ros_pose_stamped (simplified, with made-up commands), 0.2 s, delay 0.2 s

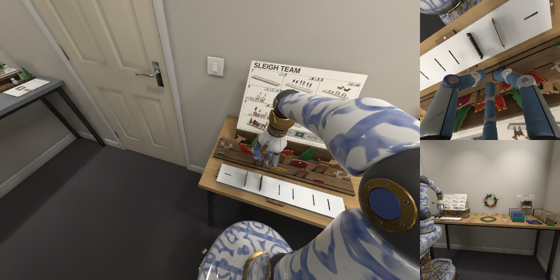R 405 70 115, -2 -1 -100, 86 51 -2, 15, tips 0 -16 147, 13 8 146, -14 8 146. Base. Head 16 48. Camera 16 174 605, 65 19 -74, 28 -96 0
pose: {position: {x: 0.4053, y: 0.0696, z: 0.1152}, orientation: {x: -0.495, y: -0.869, z: 0.009, w: 0.004}}
gripper: {position: 0.0155}
thumb: {thumb_x: 0.0000, thumb_y: -0.0161, thumb_z: 0.1468}
index: {index_x: 0.0131, index_y: 0.0075, index_z: 0.1460}
middle: {middle_x: -0.0139, middle_y: 0.0080, middle_z: 0.1465}
base: {forward: 0.0000, left: 0.0000, turn_left: 0.000}
head: {pan: 0.288, tilt: 0.832}

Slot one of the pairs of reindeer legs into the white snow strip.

pose: {position: {x: 0.4382, y: 0.0751, z: 0.1012}, orientation: {x: -0.682, y: -0.731, z: 0.003, w: 0.001}}
gripper: {position: 0.0151}
thumb: {thumb_x: 0.0000, thumb_y: -0.0159, thumb_z: 0.1467}
index: {index_x: 0.0126, index_y: 0.0079, index_z: 0.1461}
middle: {middle_x: -0.0133, middle_y: 0.0078, middle_z: 0.1464}
base: {forward: -0.0001, left: -0.0001, turn_left: 0.000}
